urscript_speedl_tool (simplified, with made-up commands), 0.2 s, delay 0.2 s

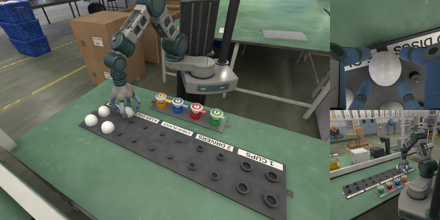R -214 544 633, 0 100 0, 2 0 -100, 70, tips 0 -44 157, 45 0 157, 0 44 158, -45 0 158. Base. Camera 575, -2 66 75, 100 3 0

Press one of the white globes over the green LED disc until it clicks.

speedl(in_tool([0.000, -0.001, 0.002, 0.00, 0.00, 0.00]), a=5)
rq_move(169)
set_thumb([0.000, 0.011, 0.000])
set_index([-0.015, 0.000, 0.000])
set_middle([0.000, -0.018, 0.000])
set_ring([0.015, 0.000, 0.000])
set_base([0.000, 0.000, 0.00])
